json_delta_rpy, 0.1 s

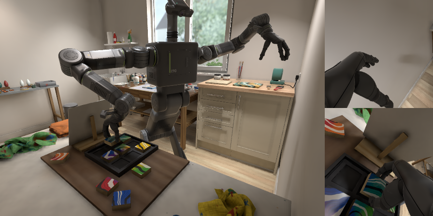R 118 -436 70, 1 0 -100, -91 -41 -1, 52, tips 15 13 124, 24 80 125, 6 80 125, -10 43 56, -22 41 51. L 361 397 431, 1 0 -100, -100 0 -1, 96, tips 15 12 123, 21 -106 124, 4 -106 125, -13 -107 122, -28 -104 102. Base. Camera 898 -575 470, -83 46 -31, 49 87 -2

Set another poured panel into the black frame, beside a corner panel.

{"right": {"position": {"x": 0.4, "y": -0.3, "z": -2.3}, "rotation": {"roll": 0.1, "pitch": 0.2, "yaw": 0.0}, "grip": 0.38}}
